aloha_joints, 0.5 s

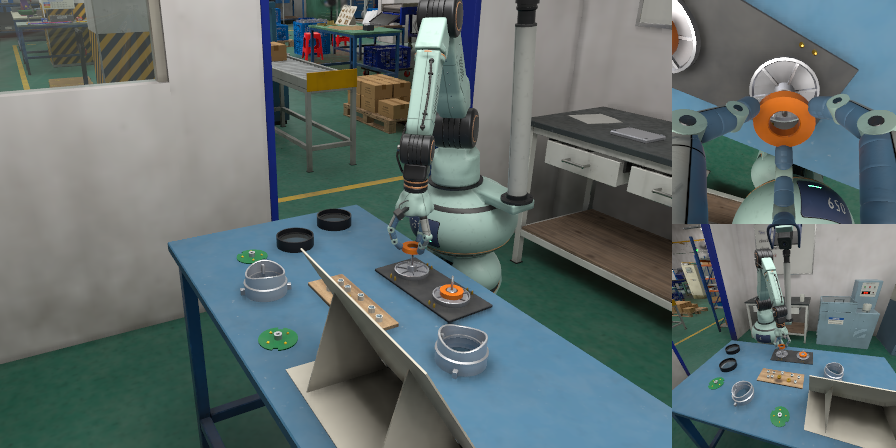R joints -38 21 128 -6 28 133, 295 233 95, -1 0 -100, -1 -100 0, 49, tips 0 -32 146, 28 16 146, -29 17 146. Torso joints 312. Base. Camera 1127 1366 749, -44 -81 -39, -88 48 0
[-0.657, 0.364, 2.226, -0.105, 0.492, 2.325, 0.35, 0.000, -0.032, 0.146, 0.028, 0.016, 0.146, -0.029, 0.017, 0.146, 0.312, 0.000, 0.000, 0.000]

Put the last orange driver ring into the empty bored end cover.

[-0.651, 0.464, 2.232, -0.132, 0.384, 2.350, 0.25, 0.000, -0.019, 0.143, 0.012, 0.006, 0.140, -0.013, 0.008, 0.141, 0.312, 0.000, 0.000, 0.000]
